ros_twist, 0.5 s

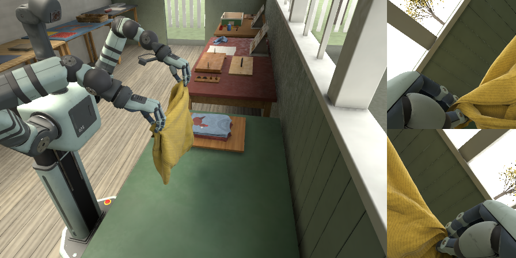R 525 -169 1211, 26 4 -96, 95 17 26, 1, tips 12 34 105, 17 48 106, 3 46 107, -10 38 103. L 537 97 1229, 26 -3 -96, -95 18 -26, 0, tips 14 -32 105, 18 -45 106, 3 -42 106, -10 -39 102. Base. Camera 765 -716 1610, -19 80 -58, 98 22 -2

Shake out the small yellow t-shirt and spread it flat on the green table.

right_twist: {linear: {x: 0.001, y: 0.000, z: 0.090}, angular: {x: 0.00, y: 0.00, z: 0.00}}
right_gripper: {position: 0.000}
right_thumb: {thumb_x: 0.000, thumb_y: 0.000, thumb_z: 0.000}
right_index: {index_x: 0.000, index_y: 0.000, index_z: 0.000}
right_middle: {middle_x: 0.000, middle_y: 0.000, middle_z: 0.000}
right_ring: {ring_x: 0.000, ring_y: 0.000, ring_z: 0.000}
left_twist: {linear: {x: 0.000, y: -0.001, z: 0.090}, angular: {x: 0.00, y: 0.00, z: 0.00}}
left_gripper: {position: 0.000}
left_thumb: {thumb_x: 0.000, thumb_y: 0.000, thumb_z: 0.000}
left_index: {index_x: 0.000, index_y: 0.000, index_z: 0.000}
left_middle: {middle_x: 0.000, middle_y: 0.000, middle_z: 0.000}
left_ring: {ring_x: 0.000, ring_y: 0.000, ring_z: 0.000}
cmd_vel: {linear: {x: 0.000, y: 0.000}, angular: {z: 0.000}}
